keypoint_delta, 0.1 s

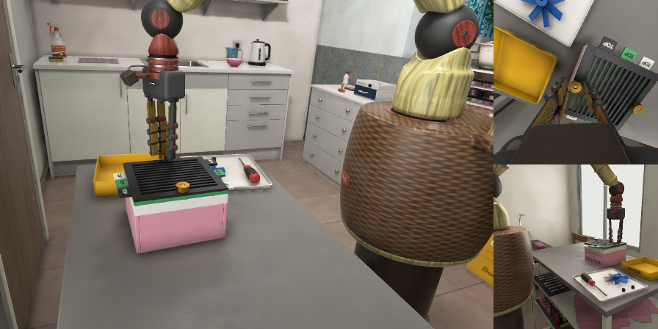R -170 281 764, 0 100 0, 74 0 -67, 34. Camera 434, 3 37 93, 100 -7 0

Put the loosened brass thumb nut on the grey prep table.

R500501501525500503476500495
